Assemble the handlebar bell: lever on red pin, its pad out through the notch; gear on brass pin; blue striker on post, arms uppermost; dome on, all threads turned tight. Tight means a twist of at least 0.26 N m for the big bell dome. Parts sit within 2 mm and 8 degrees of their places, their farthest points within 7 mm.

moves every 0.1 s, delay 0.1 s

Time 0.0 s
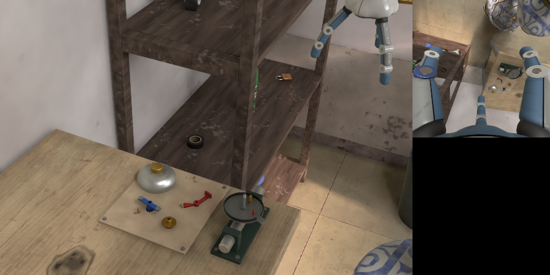C536 R577621480499600500435500424142t500418647i571541647m429541647e612560406

hold
R498501499500503500500t500506500i495497500m505497500
R494504499500508500500t500512500i490494500m510494500
R490508498500511500500t500511500i490494500m510494500
R486511497500513500500t500509499i491495499m509495499
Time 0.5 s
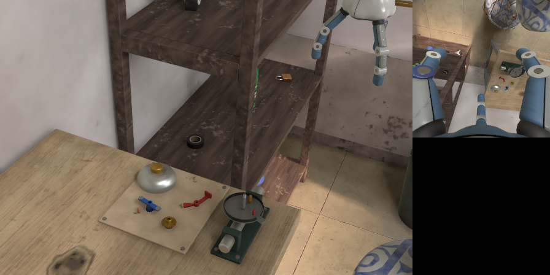C536 R575623479500600500427500431126t500429647i562535647m438535647e612560407

R482513496500515500500t500506500i491495500m509495500
R479516495500517500500t500505500i490495500m510495500
R477519494500518500500t500506500i490494500m510494500
R475520494500519500500t500507500i490494500m510494500
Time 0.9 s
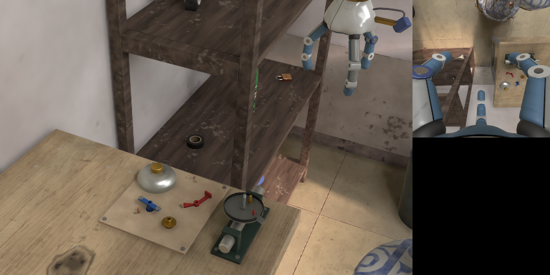C536 R566630477500600500412500452105t500436647i551529647m449529647e608560408

R474520494500521500500t500508500i490494500m510494500
R473520494500522501500t500508500i490494500m510494500
R473521493501523501500t500508500i490494500m510494500
R474521494501523500500t500508500i490494500m510494500
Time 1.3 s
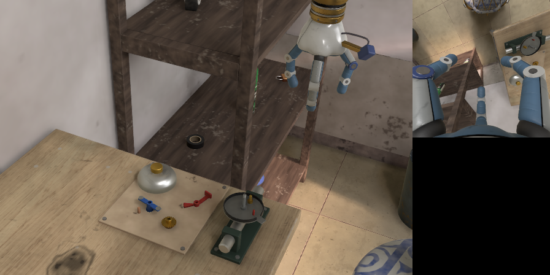C536 R554639473500600500401500484080t500446647i539522647m461522647e602561409

R474521494500524500500t500509500i489494500m511494500
R473521494500524501500t500510500i489494500m511494500
R473521494500524501500t500512500i489494500m511494500
R474521494500525501500t500512500i489494500m511494500
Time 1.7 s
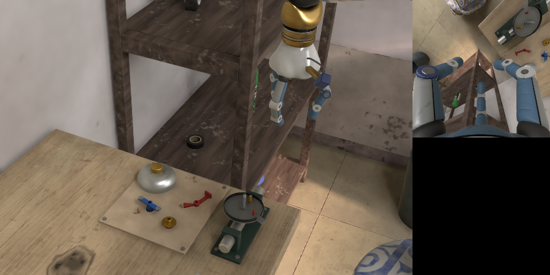C536 R542649470500600500402500520053t500458647i526515647m474515647e593563411

R474521494500525500500t500512500i489493500m511494500
R474521494500524500500t500513500i495497500m505497500
R474522494501524501500t500513500i495497500m505497500
R475522493501523501500t500512500
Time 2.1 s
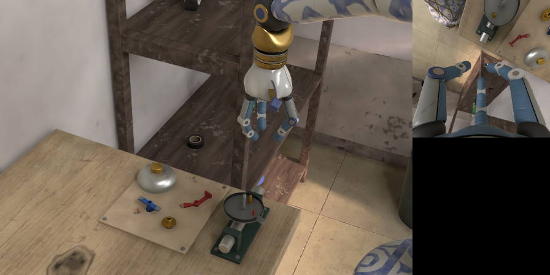C536 R531658467500600500417500555029t500474647i518510647m482510647e583567412

R475522494500522501500t500508497i486492494m514492494e475511498
R474522494500522501500t500502499i499499499m501499499
R475522494500520500500t500501500
R477522494500519500500
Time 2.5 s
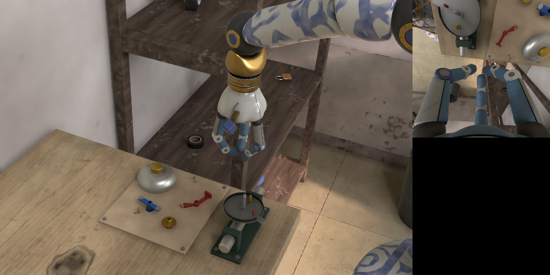C536 R520668463501600500439501579016t500481646i512507645m488507645e572573411

R478521495501518501500t500501501
R481519496501516501500
R485517497500514501500
R488514498500513501500
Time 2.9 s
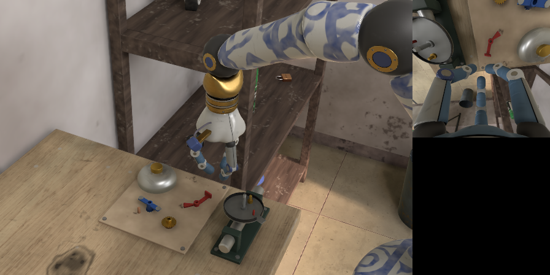C536 R511677461500600500461500592019t500482647i515508646m485509646e563579410

R492511498500510500500
R495509498500505500500
R497506499
hold
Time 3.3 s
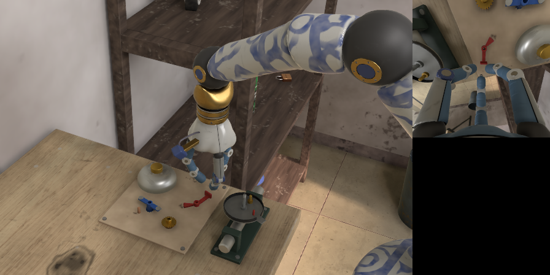C536 R509681460500600500470500595019t500482647i515508646m485509646e560581410

hold
R501500500
R500505501
R498510502
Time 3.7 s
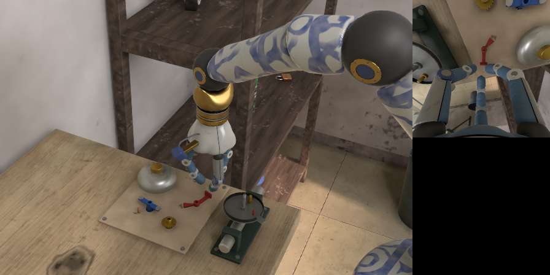C536 R509682460500600500470500595019t500482647i515508646m485509646e560582410

R497512502
R498512502
R499512502
R500511501
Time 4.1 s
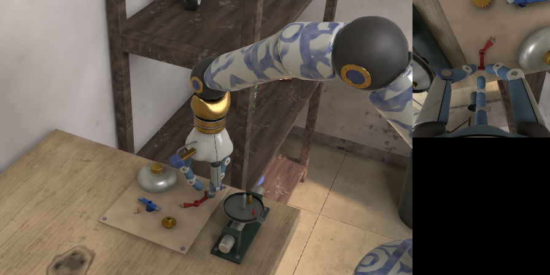C536 R508688461500600500470500595019t500482647i515508646m485509646e557584411

R500510500
R500508500
R500504500
hold
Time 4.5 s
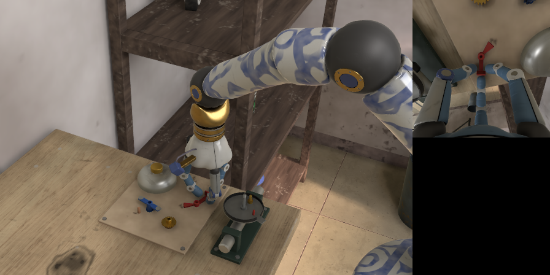C536 R508691461500600500470500595019t500482646i515508646m485509646e556586412

hold
Rt500505500i497498500m503498500
hold
Rt500505500i496498500m504498500
Rt500505500i496498500m504498500
Rt500505500i496498500
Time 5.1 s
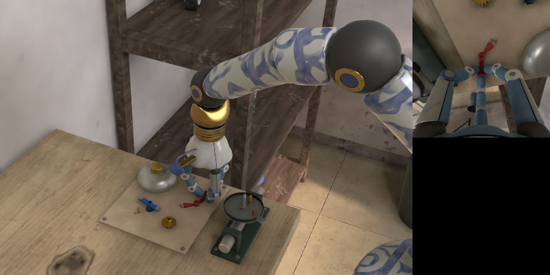C536 R508691461500600500470500595011t500487646i512507646m488507646e556586412

Rt500505500i496498500m504498500
Rt500500499i496498500m499500500
Rt500499500i495498500
Ri495497500
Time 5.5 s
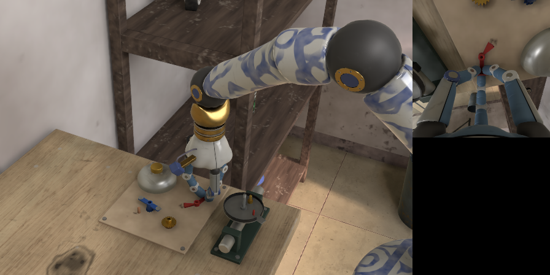C536 R508691461500600500470500595007t500489647i509505647m489506647e556585412

Rt500502499i497499498m504498498
Rt500506497i494497495m509496496
Rt500507497i493496495m511495495
Rt500507497i492496495m511495495
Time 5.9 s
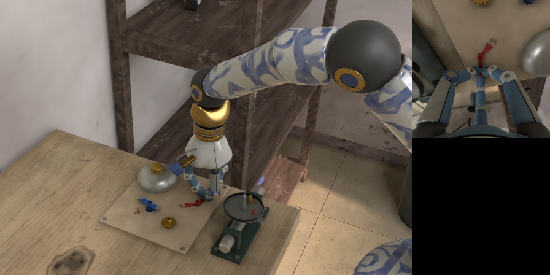C536 R508691461500600500470500595004t500491646i507504646m489505646e556586412

Rt500507497i490495494m511494494
Rm512494494
hold
hold
R500495500
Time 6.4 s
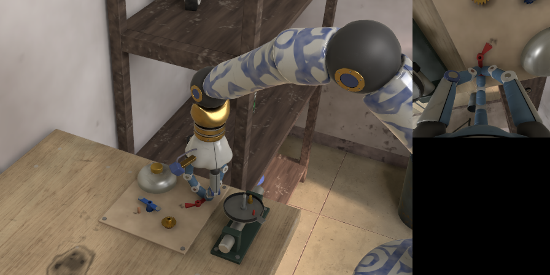C536 R508691461500600500470500595003t500492646i507504646m490505646e556586412

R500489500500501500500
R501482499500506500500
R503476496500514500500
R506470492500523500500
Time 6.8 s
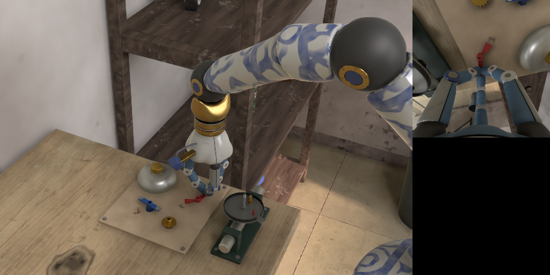C536 R508685461500600500476500597002t500492646i507503646m490505646e559582410

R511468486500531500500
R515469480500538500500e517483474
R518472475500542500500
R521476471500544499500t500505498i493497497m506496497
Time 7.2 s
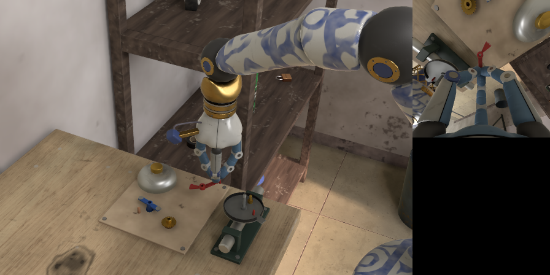C536 R514672454499600500526500596000t500492646i506503645m493504645e568574400

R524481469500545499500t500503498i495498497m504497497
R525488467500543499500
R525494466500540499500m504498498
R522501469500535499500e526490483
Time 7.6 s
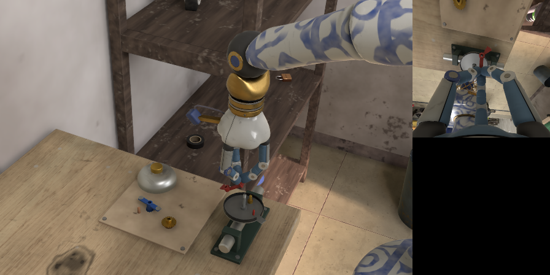C536 R525665440499600500580500560000t500492645i506503645m493504645e582567390

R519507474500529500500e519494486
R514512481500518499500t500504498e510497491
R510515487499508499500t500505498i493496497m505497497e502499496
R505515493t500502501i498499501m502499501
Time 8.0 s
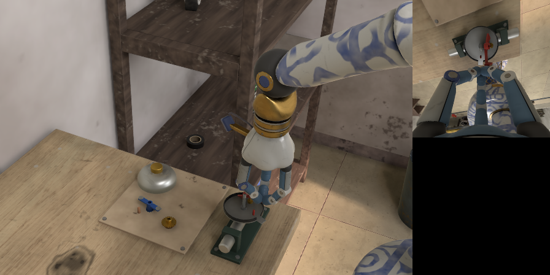C536 R533668431500600500596500528000t500492645i506503645m493504645e588565387

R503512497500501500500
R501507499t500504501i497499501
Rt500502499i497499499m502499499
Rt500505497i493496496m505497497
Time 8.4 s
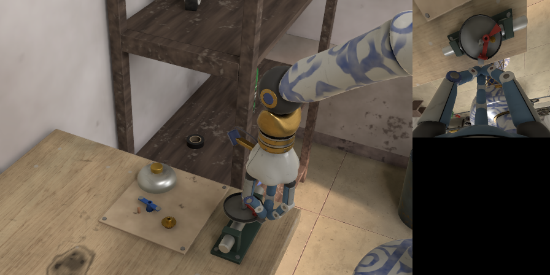C536 R534673429500600500597500526000t500492648i507504648m493505647e586565386

Rt500506497m506496497
hold
Rt500500499i500500499m500500499
Rt500497499i503501500m497501500
Ri503501500
Rt500497500i503501500m497501500
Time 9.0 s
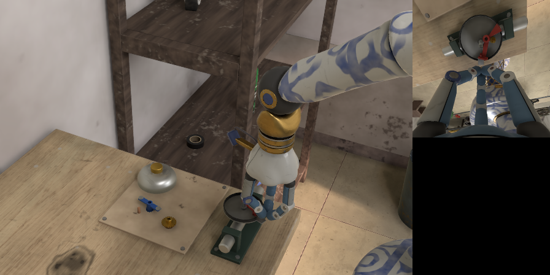C536 R534673429500600500597500526003t500490646i508504647m491505647e586565386

Rt500497500i502502500m498502500
Rt500497500i502502500m498502500
Rt500497500i502502500m498502500
Rt500497500i503501500m497501500
Rt500497500i503501500m497501500
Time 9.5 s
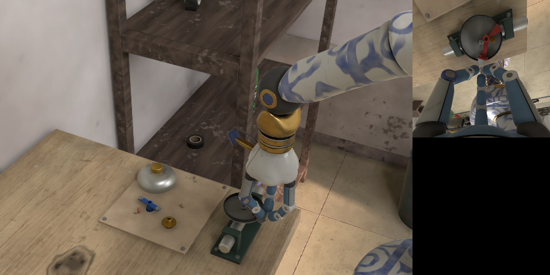C536 R534673429500600500597500526010t500486647i511506647m489507647e586565386

Rt500497500i503501500m497501500
Rt500497500i502502500m498502500
Rt500497500i502502500m498502500
Rt500496500i502502500m498502500
Rt500496500i503501500m497501500
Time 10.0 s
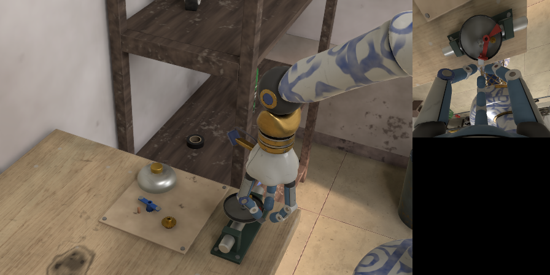C536 R534673429500600500597500526019t500482646i514509647m485509647e586565386

R498500501502504497500t500495500i503501500m497501500
R495499503504510493500t500496500
R493500503506514490500t500497500i502502499m497502499
R494501504508516489500i502502500m497502500
